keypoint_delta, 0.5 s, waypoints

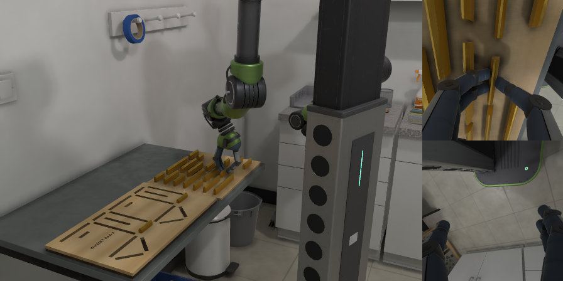R 432 680 1596, 19 96 -20, -65 28 70, 126, tips 0 -75 146, 12 74 147, -12 74 147. L 52 652 1598, -10 99 5, 89 11 -44, 4, tips 0 11 144, 12 -10 146, -12 -11 146. Base. Camera 1484, 0 32 95, 100 1 0

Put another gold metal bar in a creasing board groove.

R500500500i500500500m500500500 L478459483496500502504501498t500475485i500522488m500521490 B500500500
